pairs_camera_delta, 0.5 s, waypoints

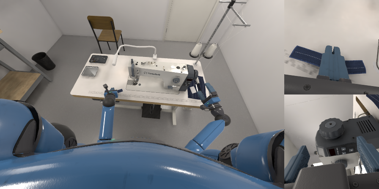R 429 -39 700, -21 -85 49, -1 50 86, 94. L -248 -42 845, -15 -43 89, 98 -15 9, 2. Camera 744, 0 -50 -86

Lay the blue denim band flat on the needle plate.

R: position x=+1 y=+1 z=+0 | L: position x=+97 y=+5 z=-2 rotation rx=+4.6 ry=+5.9 rz=+10.8 grip=-1
